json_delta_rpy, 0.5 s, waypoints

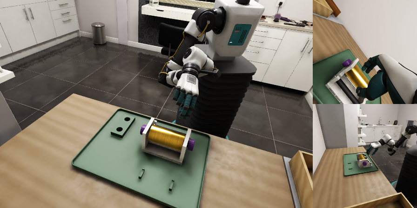R 479 -372 127, 31 -32 -89, 91 -17 38, 46, tips 15 16 124, 24 77 125, 7 77 126, -10 41 64, -22 40 58. Base. Camera 952 -566 538, -78 16 -61, 14 99 7

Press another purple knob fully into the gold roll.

{"arm": {"position": {"x": 35.9, "y": 20.9, "z": 15.0}, "rotation": {"roll": -1.8, "pitch": 10.8, "yaw": 19.0}, "thumb": {"thumb_x": 0.1, "thumb_y": -0.5, "thumb_z": 0.3}, "index": {"index_x": -0.6, "index_y": 0.2, "index_z": 0.3}, "ring": {"ring_x": 0.0, "ring_y": -0.9, "ring_z": 1.5}, "little": {"little_x": 0.6, "little_y": -1.1, "little_z": 1.8}}}
